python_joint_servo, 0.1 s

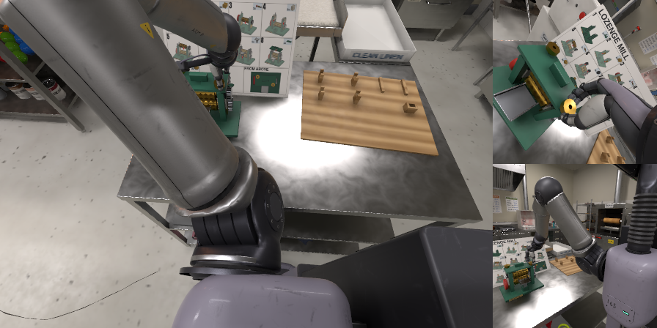R joints 151 11 -85 126 92 -27 -81, 162 -551 163, 0 1 -100, 24 -97 -1, 25, tips 12 20 104, 20 58 105, 5 57 104, -9 34 55. Torso joints 715. Base. Head -86 60. Camera 54 -69 571, 4 -50 -87, -100 -7 0
arm.servo_j([2.636, 0.196, -1.485, 2.197, 1.601, -0.472, -1.408])
arm.gripper.move(0.025)
arm.move_thumb(0.012, 0.020, 0.104)
arm.move_index(0.020, 0.058, 0.105)
arm.move_middle(0.005, 0.057, 0.104)
arm.move_ring(-0.009, 0.034, 0.055)
torso.move(0.715)
base.move(0.000, 0.000, 0.000)
head.move(-1.499, 1.048)

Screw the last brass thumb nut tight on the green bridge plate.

arm.servo_j([2.350, 0.098, -1.454, 2.183, 1.391, -0.431, -0.626])
arm.gripper.move(0.006)
arm.move_thumb(0.017, 0.058, 0.086)
arm.move_index(0.018, 0.040, 0.099)
arm.move_middle(0.004, 0.040, 0.097)
arm.move_ring(-0.009, 0.034, 0.052)
